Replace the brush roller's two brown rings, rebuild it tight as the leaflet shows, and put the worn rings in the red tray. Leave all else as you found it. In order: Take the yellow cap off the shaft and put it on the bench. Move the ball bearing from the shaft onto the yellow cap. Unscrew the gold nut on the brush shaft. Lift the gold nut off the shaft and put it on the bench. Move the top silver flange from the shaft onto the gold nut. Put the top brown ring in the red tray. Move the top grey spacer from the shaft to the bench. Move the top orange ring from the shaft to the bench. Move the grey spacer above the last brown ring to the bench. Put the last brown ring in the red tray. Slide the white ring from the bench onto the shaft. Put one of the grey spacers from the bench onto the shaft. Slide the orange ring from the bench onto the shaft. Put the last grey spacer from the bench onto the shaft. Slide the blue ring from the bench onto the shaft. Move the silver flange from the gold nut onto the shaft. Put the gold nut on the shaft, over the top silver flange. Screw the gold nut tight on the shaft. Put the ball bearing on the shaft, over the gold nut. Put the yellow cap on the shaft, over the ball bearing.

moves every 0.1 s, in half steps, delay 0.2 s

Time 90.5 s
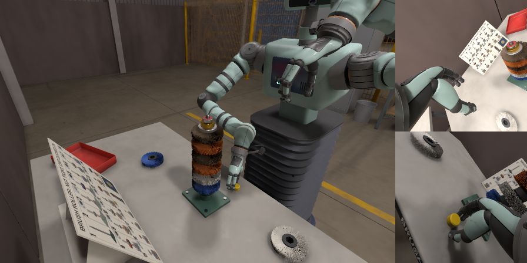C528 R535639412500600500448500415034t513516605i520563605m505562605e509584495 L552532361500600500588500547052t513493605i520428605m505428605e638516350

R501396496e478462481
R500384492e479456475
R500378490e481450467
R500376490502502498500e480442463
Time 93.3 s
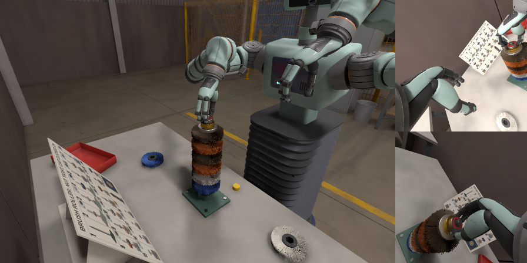C528 R506562397500600500447500415026t513520605i520559606m505558605e496547482 L552532361500600500588500547052t513493605i520428605m505428605e638516350

Rt501515496i499492498m499495497
Rt501516496i499492498
Rt501516495i499491497m500494497
Rt502517496m500494498
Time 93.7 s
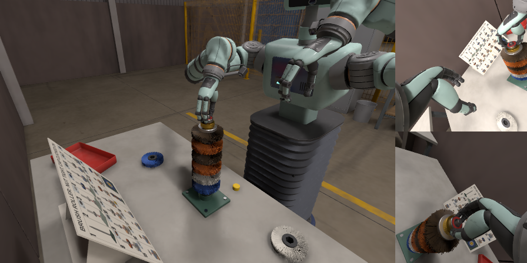C528 R506562397500600500447500415023t512521604i520558605m505556605e496547482 L552532361500600500588500547052t513493605i520428605m505428605e638516350

Rt502517495i499490498
Rm500493498
Rt503518495
R502492502t503518494i498489497
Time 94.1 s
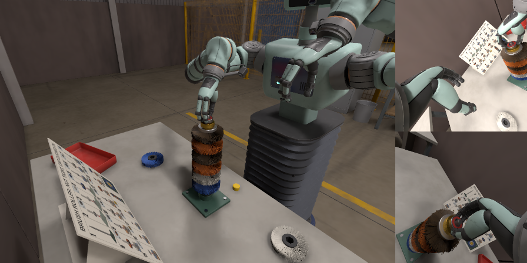C528 R506562397500600500447500415023t512522604i521558605m505556605e496547482 L552532361500600500588500547052t513493605i520428605m505428605e638516350

R502470502t503519494
R503444503m500492497e501470488
R519436508t504520494e501464486
R540444515i498488497
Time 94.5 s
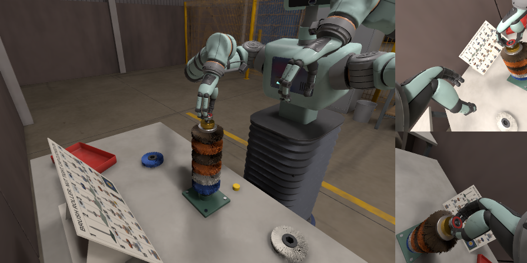C528 R506558397500600500447500415022t512522604i520558605m505556605e496545482 L552532361500600500588500547052t513493605i520428605m505428605e638516350

R564462527500500498500t503521493
R582486537503502497500t503522492i498487496m500491496
R581528541t503523492i498486496
R573566539503500497500e501530504
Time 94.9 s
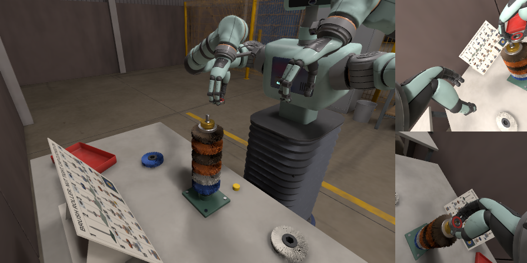C528 R517549401501600500447500415022t512523604i520558606m505556605e496537480 L552532361500600500588500547052t513493605i520428605m505428605e638516350

R558592534e503562505
R541608526e506580510
R529616519500498500500e511592515
R523616515497498503500e518596520
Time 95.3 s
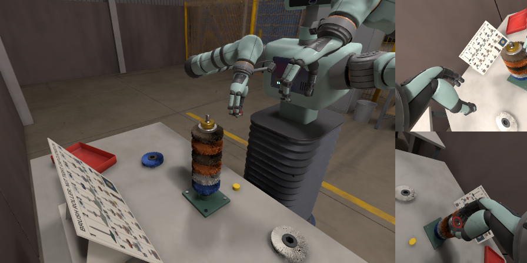C528 R531565408502600501447502415022t512523604i520558605m505556605e496541481 L552532361500600500588500547052t513493605i520428605m505428605e638516350

R518618512e523596526
R512618509
R509620504
R506620501
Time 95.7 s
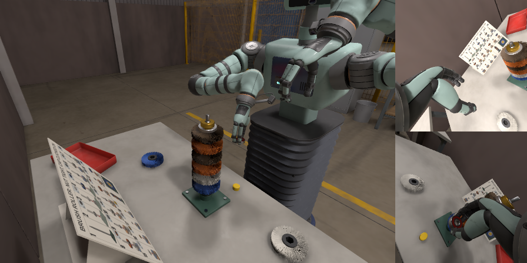C528 R535588410501600500447501415022t512523604i520558605m505556605e499561485 L552532361500600500588500547052t513493605i520428605m505428605e638516350

R502620500
R500616502498500502500e521544523
R500598502
R500578502m500492498
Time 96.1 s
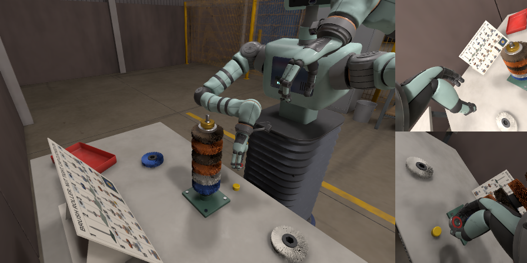C528 R537618410501600501447501415022t512523604i520558605m505556604e506577491 L552532361500600500588500547052t513493605i520428605m505428605e638516350

R500560502
R498544502t502517495i498489497m500494498
R500524502t501506499i499496499m500498499
Rt500499500i500501500m500500499
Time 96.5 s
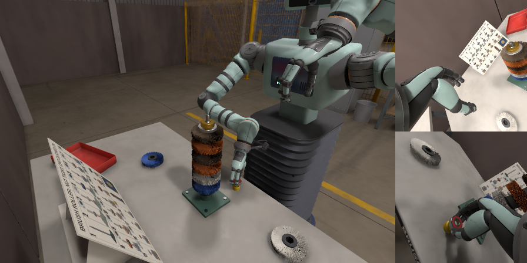C528 R537635410500600500447500415022t512523604i520558605m506556605e510583494 L552532361500600500588500547052t513493605i520428605m505428605e638516350

Rt500499500i500501500m500501500
Rt500499500i500502500m500502500
Rt500498500i500502500m500502500
Rt500494500i500505500m500506500
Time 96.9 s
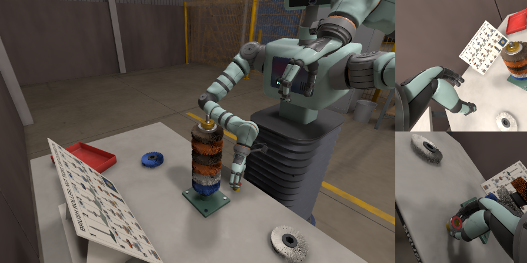C528 R537637410500600500447500415026t512520605i520560606m506558605e511584494 L552532361500600500588500547052t513493605i520428605m505428605e638516350

Rt501494500m500506500
hold
hold
hold
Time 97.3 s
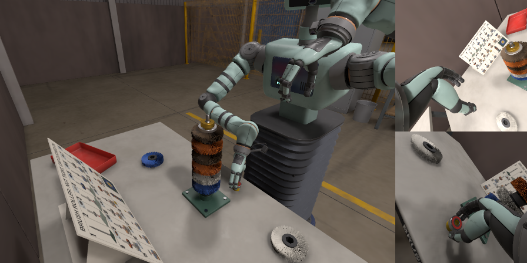C528 R537637410500600500447500415036t512515605i520565606m506563605e511584494 L552532361500600500588500547052t513493605i520428605m505428605e638516350

hold
R500466502t500495500i500504500m500505500
R500432502t500493500i500506500m500507500e481476492
R500406498e477466483
R504390493e481462473
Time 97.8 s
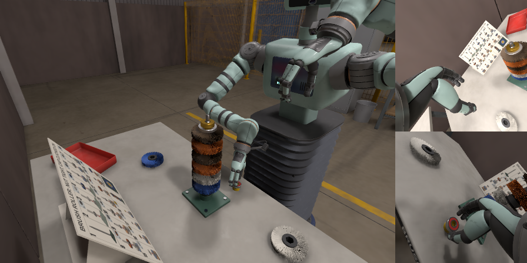C528 R536632410500600499447500415043t513512605i520567606m506567605e510584494 L552532361500600500588500547052t513493605i520428605m505428605e638516350

R505378487e484456463
R504374484502502500500e487448456
R502376482502504500500e489442450
R501376478e489432448
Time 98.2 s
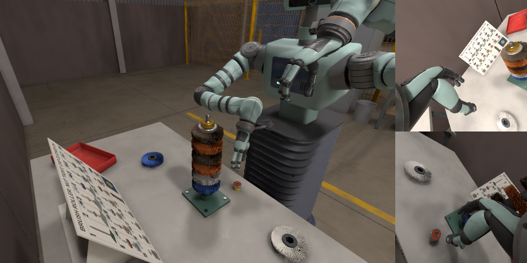C528 R537608407500600499447499415051t513507605i520571606m506571605e506575489 L552532361500600500588500547052t513493605i520428605m505428605e638516350

R497376477500504500500
R491376475500506502500
R483378474500508502500
R475380474500510500500
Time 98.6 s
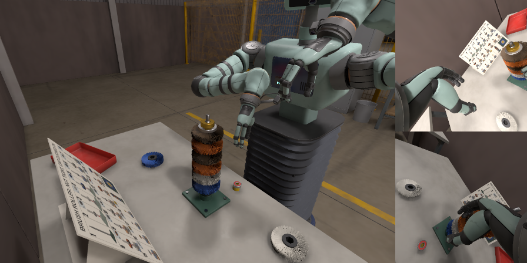C528 R536582402500600500444500417051t513507605i520571606m506571605e503561478 L552532361500600500588500547052t513493605i520428605m505428605e638516350

R458386476500512500500
R441396479500516500500e498434489
R421422488498516500500
R405450501498516500500
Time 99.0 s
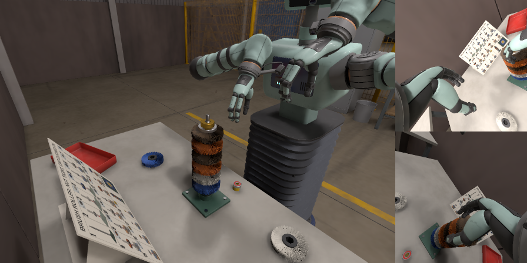C528 R529557396499600500438500422051t513507605i520571606m506571605e502540471 L552532361500600500588500547052t513493605i520428605m505428605e638516350

R409486512500512500500
R427516516500508500500
R460542514
R486558507e499554512
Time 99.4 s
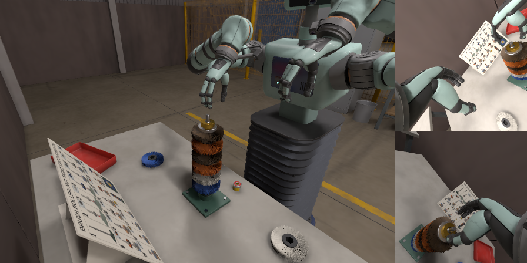C528 R510550396501600500430501429051t513507605i520571606m506571605e499535475 L552532361500600500588500547052t513493605i520428605m505428605e638516350

R499560504500500502500
R502554502t500504500i500498500m500497500
R502532502t500509500i500493500m500492500
R501510504t500512500i500489500m500488500
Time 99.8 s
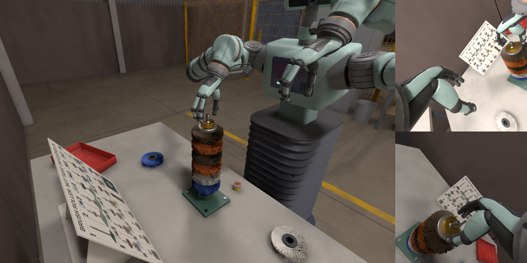C528 R506562397500600500429500429051t513507605i520571606m506571605e498545478 L552532361500600500588500547052t513493605i520428605m505428605e638516350

Rt500511500i500488500m500488500
Rt500502500i499499500m499500500
Rt501517496i498493498m499495498
Rt503532489i498486496m499488495
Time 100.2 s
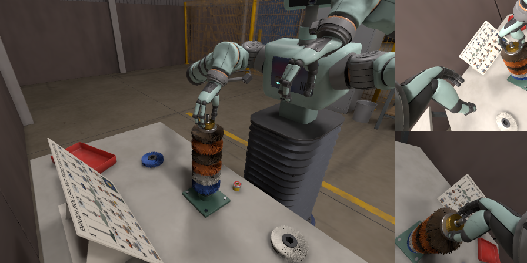C528 R506565397500600500429500429036t513514605i521563606m506563606e498548479 L552532361500600500588500547052t513493605i520428605m505428605e638516350

Rt504538485i498482495m500484494
Rt504536485m500484494
Rt504538483i498477493m500480492
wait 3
R502496500500464500500
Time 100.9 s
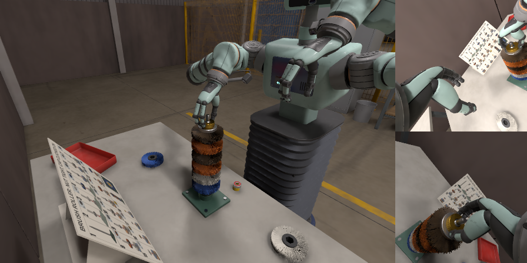C528 R506565397500600500429500429033t513517604i522563605m506562605e498548479 L552532361500600500588500547052t513493605i520428605m505428605e638516350

R502496500500430500500
R502496500498416500500t502539483i496479494m499482493
R504496501498414500500e501532515
R504496501500416500500
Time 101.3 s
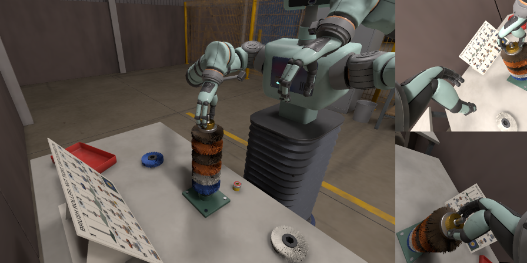C528 R506565397500600501456500410033t517516604i521563605m506561605e497551482 L552532361500600500588500547052t513493605i520428605m505428605e638516350

R504496501500416500500
R502496502500416500500
R502496502498422500500e514498473
R502496502498452500500
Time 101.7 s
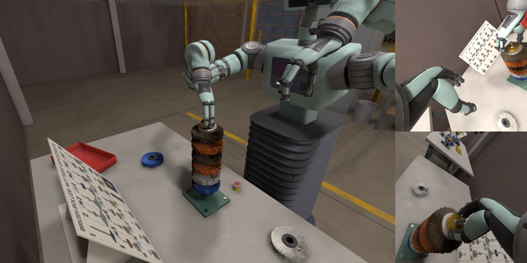C528 R506565397500600500518500402033t514517604i519563605m505561605e498555484 L552532361500600500588500547052t513493605i520428605m505428605e638516350

hold
hold
hold
Rt500521495i499489498m500490497
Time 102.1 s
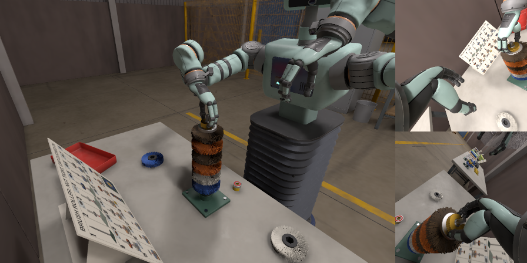C528 R506565397501600500546500411033t513517604i520563605m505561605e499555480 L552532361500600500588500547052t513493605i520428605m505428605e638516350

Rt501500500i500499500m500499500
Rt500499500i500501500m500501500
Rt500499500i500502500m500501500
Rt500499500i500502500m500502500
Rt500499500i500503500m500503500
Rt500491499i500507500m500509500
Rt500488500i500512500m500513500
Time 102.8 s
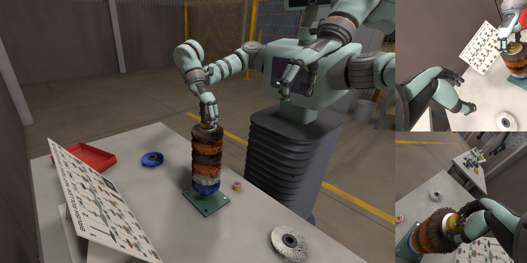C528 R506565396500600500545500411039t514513605i520566606m505564605e499555480 L552532361500600500588500547052t513493605i520428605m505428605e638516350

Rt499490500
Ri500505500m500504500
Rt499499500i500500499
hold
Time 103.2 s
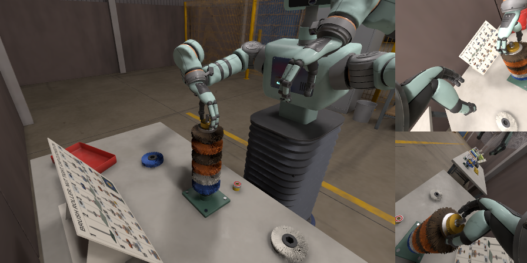C528 R506565397500600500545500411060t513503605i520576606m505576605e499555480 L552532361500600500588500547052t513493605i520428605m505428605e638516350

R508498494i500499500
R518500475
R513498468
R498498473500502502500
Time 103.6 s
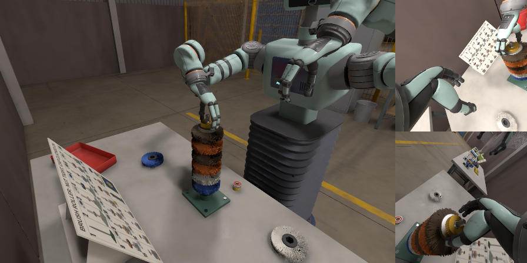C528 R507565395501600500545499411061t512502605i520576605m505576605e500555480 L552532361500600500588500547052t513493605i520428605m505428605e638516350

R493496478500504502500t499507501
R497496475500504500500t499510501
R508496473500504500500t500512501
R520496476500506502500t503513501
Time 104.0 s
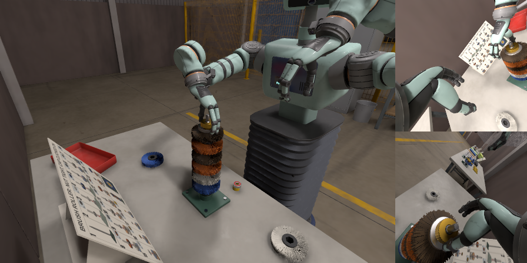C528 R506565389500600500544500410069t511495604i520576606m505576605e502552475 L551532362500600499588500547052t513493605i520428605m505428605e638516350

R528496484498506502500t506513501
R532494495498506500500t510511501
R531494509t514508501
R526496520498506500500t515501501
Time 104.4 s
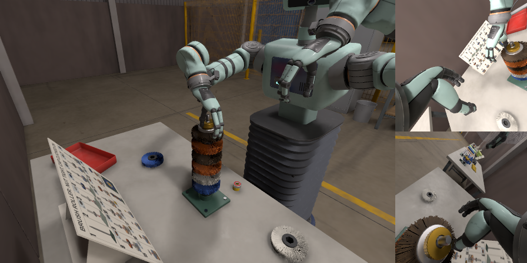C528 R509565384500600500541500409058t503506603i520576606m505576605e504551471 L551533361500600500588500547052t513493605i520428605m505428605e638516350

R514498528500508500500t514495501
R501498531500506500500t509491501
R491500531500504500500t505489501
R482500527500506498500t500487500
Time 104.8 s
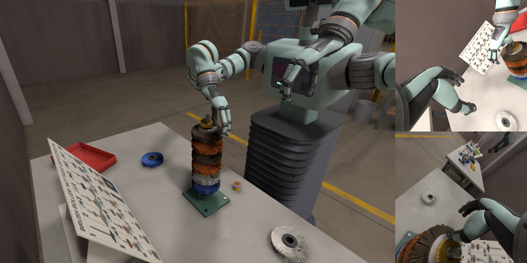C528 R514565387500600500537500407049t518515604i520576606m505576605e503553473 L552532361500600500588500547052t513493605i520428605m505428605e638516350

R473500519t498486500
R469498509500504500500t492488499
R471498500500504500500t490492499
R476498490500504500500t488497500
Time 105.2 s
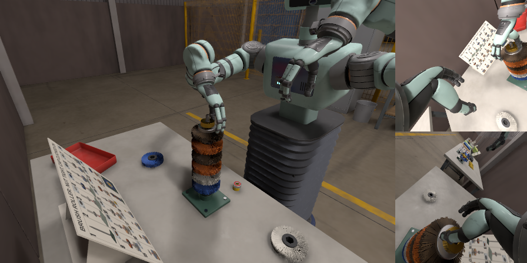C528 R510565391500600500534500406061t526502604i520576606m505576605e501554477 L552532361500600500588500547052t513493605i520428605m505428605e638516350

R484498482500504502500t488502501
R494496474500504502500t490506501
R504496472500504500500t490511501
R518496475500504500500t495513501
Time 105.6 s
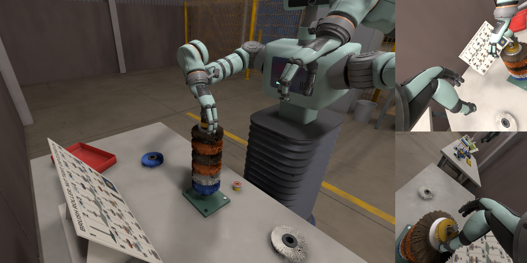C528 R505565389500600500530500405073t515491603i520576606m505576605e501552476 L552532362500600499588500547052t513493605i520428605m505428605e638516350

R526496483498504502500t501513501
R530496494498504500500t507511501
R529496507500506500500t511508502
R527496518500506500500t514504502
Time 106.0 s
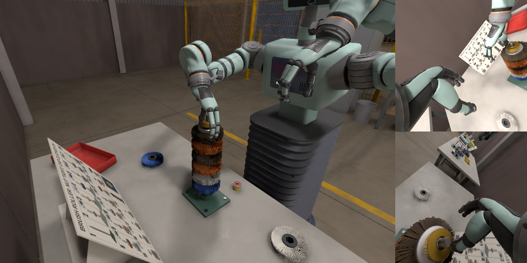C528 R508565384500600500528500404061t500502603i520576606m505576605e503551472 L552533361500600500588500547052t513493605i520428605m505428605e638516350

R519498527498506500500t515498502e497518514
R507498532498506500500t515490502
R494500534500506500500t513485501
R481502531500506498500t508481500
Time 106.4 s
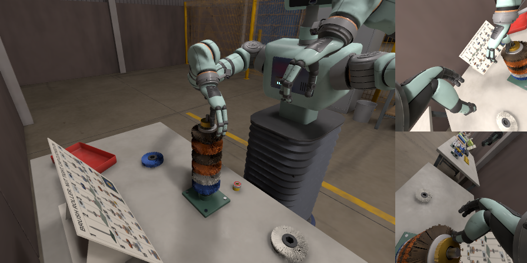C528 R512564386500600500525500403045t510518604i520576606m505576605e503552474 L552532360500600500588500547052t513493605i520428605m505428605e639516350

R472500522500506498500t501480499
R467500511500506500500t499482499
R469498499500504500500t495487499
R476498490500504500500t493494500
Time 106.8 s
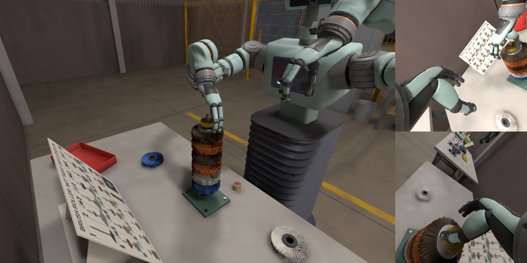C528 R509564391500600500521500402062t527502604i520576606m505576605e501554478 L552532361500600500588500547052t513493605i520428605m505428605e638516350

R484498490t487501501
R493496494t486506501
Rt487510501
Rt491512501
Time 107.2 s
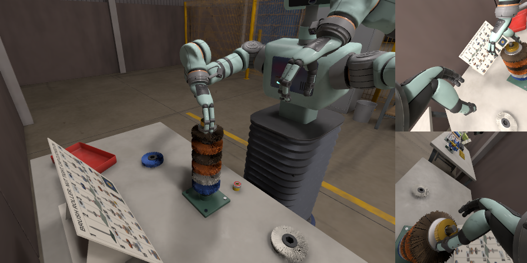C528 R504564390500600500518500402074t520489603i520576606m505576605e501553477 L552532361500600500588500547052t513493605i520428605m505428605e638516350

Rt494512501
Rt498511500
Rt501510500
R503496495500502500500t504509501
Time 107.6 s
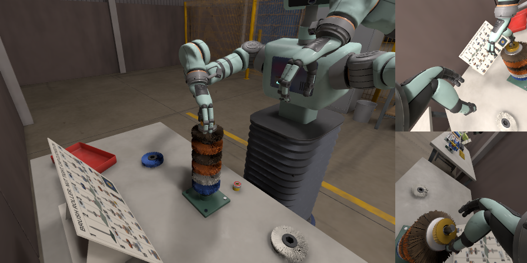C528 R504564389500600500519500402065t507498603i520576606m505576605e501552477 L552532361500600500588500547052t513493605i520428605m505428605e638516350

R504496484500504500500t506507501
R509496479t508506501
R517496479500504500500t509506501
R526496485498506500500t511505501
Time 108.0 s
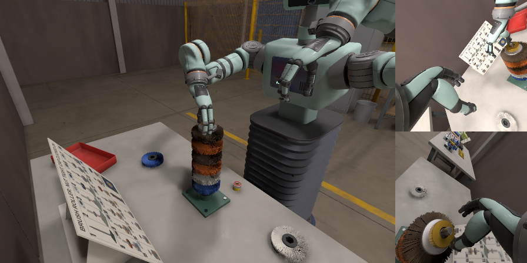C528 R504564387500600500517500401061t505503603i520576606m505576605e502552475 L551532361500600500588500547052t513493605i520428605m505428605e638516350

R530496494498506502500t513504501
R531496507498506502500t516500502
R527498518500506500500t516495501
R516498528500506500500t512490501
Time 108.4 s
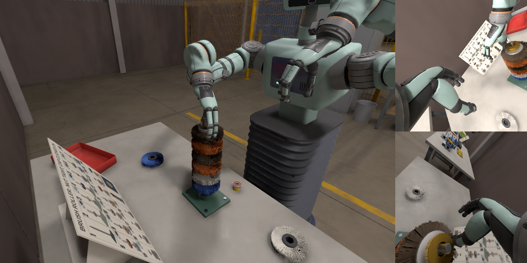C528 R508564383500600500515500401050t507513603i520576606m505576605e503551473 L552533360500600500588500547052t513493605i520428605m505428605e638516350

R503498531498506500500t507488500
R491500531498506498500t501486500
R482500527500506498500t499487499
R477498519t496488499
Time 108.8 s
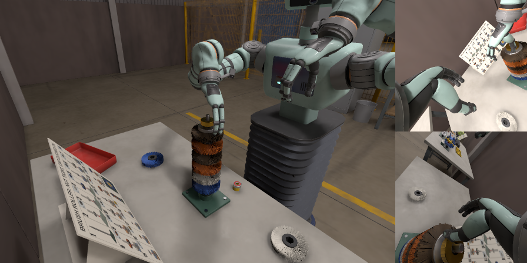C528 R511564388500600499511500401054t524509605i520576606m505576605e502552476 L552532361500600500588500547052t513493605i520428605m505428605e638516350

R473498512500504500500t494492499
R471498502500504500500t492496500
R473496492500504500500t490500500
R481496483500504500500t488505501
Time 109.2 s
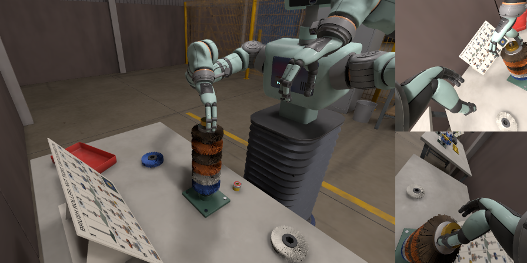C528 R506564391500600500506500400069t525495603i520576606m505576605e500553479 L552532361500600500588500547052t513493605i520428605m505428605e638516350

R489496475500504502500t488509501
R503496470500504502500t488513501
R517498471500504500500t495514501
R527496481500506500500t501512501
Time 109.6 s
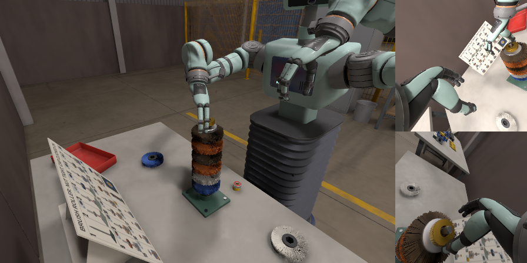C528 R502564388500600500504500400070t509493603i520576606m505576605e501551477 L551532362500600499588500547052t513493605i520428605m505428605e638516350

R530494494t507509501e509508488
R531494507498506500500t511506501
R527496516498506500500
R519498527500506500500t513493502
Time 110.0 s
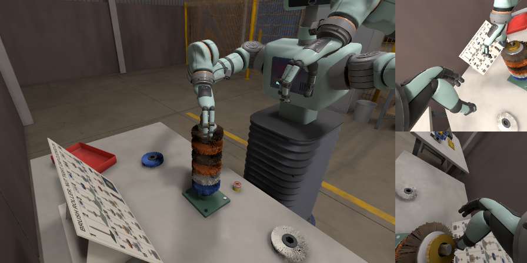C528 R506564383500600500501500400053t499511602i520576606m505576605e503551473 L552533360500600500588500547052t513493605i520428605m505428605e638516350

R509500533500506500500t513487502
R494500534500506500500t511481502
R480500532500506500500t505478501
R472500522500504500500t498482499
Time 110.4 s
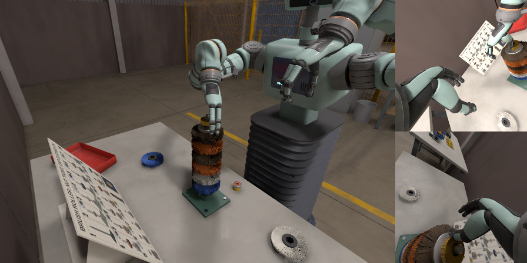C528 R510563387500600500497500400047t518516604i520576606m505576605e502552475 L553532361500600500588500547052t513493605i520428605m505428605e638516350

R469500511500504500500t494489499
R473498500500504500500t493496499
R480496489500504500500t495501500
R476496490500504500500t494505501
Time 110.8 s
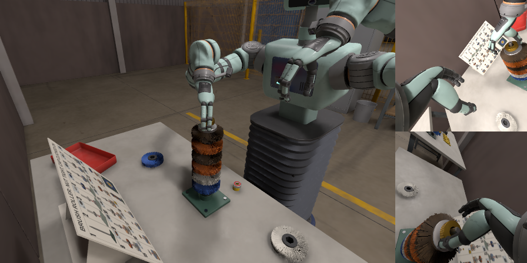C528 R505564391500600500493500400070t521493603i520576606m505576605e499553479 L552532361500600500588500547052t513493605i520428605m505428605e638516350

R465496500t495509501
R476498517t497510501
R505498540
R531494544t500506501i500496500m500497500
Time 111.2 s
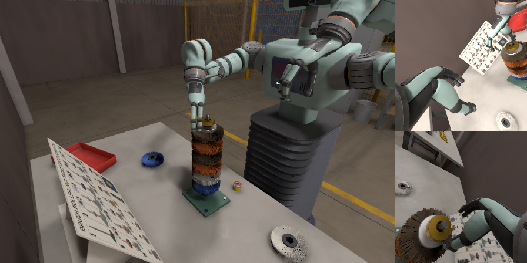C528 R498563390500600500491500400066t513497604i520576606m505576605e499552479 L552532361500600500588500547052t513493605i520428605m505428605e638516350

R545494529t501506501i500498500
R538494513t501519500i500492500m500491499
R520496504t500502500i500499500m500499500
Rt501513499i500492500m500493499
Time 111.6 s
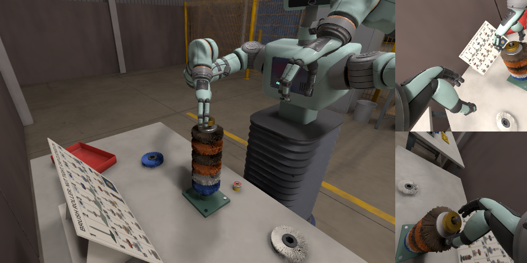C528 R505563397500600500491500400056t512505605i520574606m505573605e497553484 L552532361500600500588500547052t513493605i520428605m505428605e638516350

Rt500493500i500502500m500503500
hold
Rt500491500
Rt500499499i500501499m501500500
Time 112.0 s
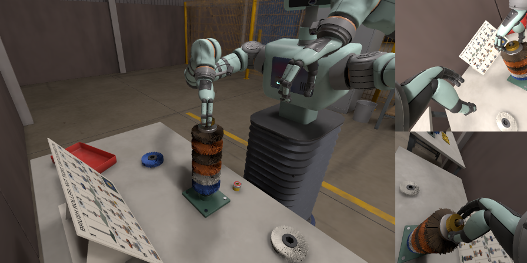C528 R506563397500600500491500400046t513511605i520570606m505570605e497553484 L552532361500600500588500547052t513493605i520428605m505428605e638516350

Rt500507500i500494500m500493501
Rt500512500i500488500m500488500
Rt500512500i500488500m500488500
Rt500511500i500489500
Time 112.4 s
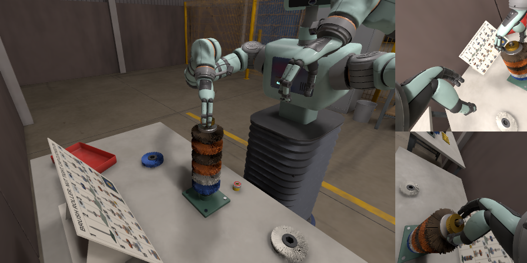C528 R506563397500600500491500400045t513510605i520569605m505568606e497553484 L552532361500600500588500547052t513493605i520428605m505428605e638516350

Rt500504499i500497499m500498499
Rt501513497i499494498m500495498
Rt502523494i498489497m500490496
Rt503525493i498488497m499489496
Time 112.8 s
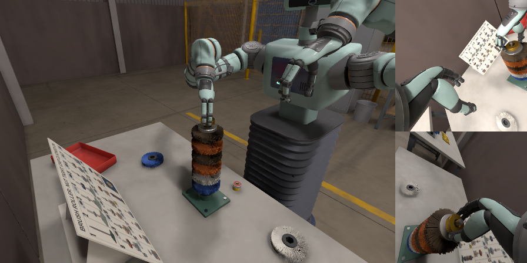C528 R506563397500600500491500400036t512514605i521563606m505562606e497553484 L552532361500600500588500547052t513493605i520428605m505428605e638516350

R501496504t503525493i498486497m499487496
hold
hold
Rm500488496
hold
